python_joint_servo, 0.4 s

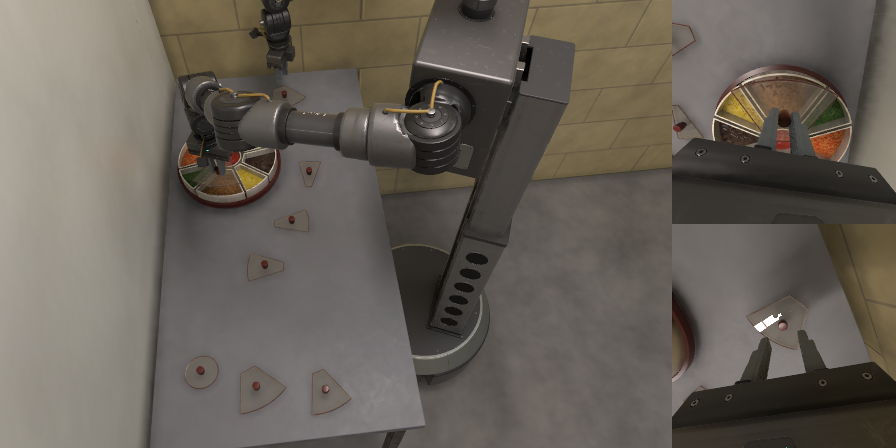R joints 77 26 -101 64 -69 -3 125, 599 -279 95, 0 0 -100, 6 -100 0, 38. L joints 82 6 -112 52 -67 7 52, 625 144 117, 0 0 -100, 100 6 0, 16. Torso joints 914. Base. Camera 33 919 1257, 17 -52 -84, -95 -30 0
right.servo_j([1.341, 0.450, -1.766, 1.110, -1.213, -0.060, 2.180])
right.gripper.move(0.038)
left.servo_j([1.437, 0.105, -1.953, 0.910, -1.172, 0.128, 0.913])
left.gripper.move(0.016)
torso.move(0.914)
base.move(0.000, 0.000, 0.000)

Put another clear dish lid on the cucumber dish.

right.servo_j([1.341, 0.452, -1.765, 1.114, -1.213, -0.061, 2.181])
left.servo_j([1.395, 0.086, -1.974, 0.842, -1.136, 0.133, 0.878])
left.gripper.move(0.000)
